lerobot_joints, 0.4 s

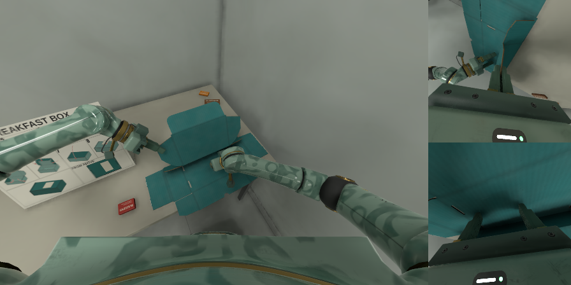R joints 41 22 -74 99 43 -84 77, 441 -28 18, 44 18 -88, -37 93 1, 80. L joints 53 63 -64 109 120 -69 -6, 415 197 164, 2 -64 -77, 85 42 -33, 2. Torso joints 365. Base. Head 0 54. Camera 126 1 611, 58 0 -81, 0 -100 0
{"right_j1.pos": 41.3, "right_j2.pos": 21.7, "right_j3.pos": -74.2, "right_j4.pos": 99.3, "right_j5.pos": 42.7, "right_j6.pos": -84.5, "right_j7.pos": 76.8, "right_grip.pos": 73, "left_j1.pos": 53.1, "left_j2.pos": 62.6, "left_j3.pos": -63.6, "left_j4.pos": 109.3, "left_j5.pos": 119.9, "left_j6.pos": -68.7, "left_j7.pos": -6.1, "left_grip.pos": 2, "t1.pos": 364.5, "forward.pos": 0.0, "left.pos": 0.0, "turn_left.pos": 0.0, "pan.pos": 0.0, "tilt.pos": 54.5}

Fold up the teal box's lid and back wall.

{"right_j1.pos": 41.0, "right_j2.pos": 21.9, "right_j3.pos": -74.3, "right_j4.pos": 97.5, "right_j5.pos": 43.3, "right_j6.pos": -81.5, "right_j7.pos": 75.6, "right_grip.pos": 73, "left_j1.pos": 54.3, "left_j2.pos": 61.6, "left_j3.pos": -65.8, "left_j4.pos": 106.3, "left_j5.pos": 122.9, "left_j6.pos": -68.8, "left_j7.pos": -7.5, "left_grip.pos": 0, "t1.pos": 362.9, "forward.pos": 0.0, "left.pos": -0.1, "turn_left.pos": 0.0, "pan.pos": 0.0, "tilt.pos": 54.5}
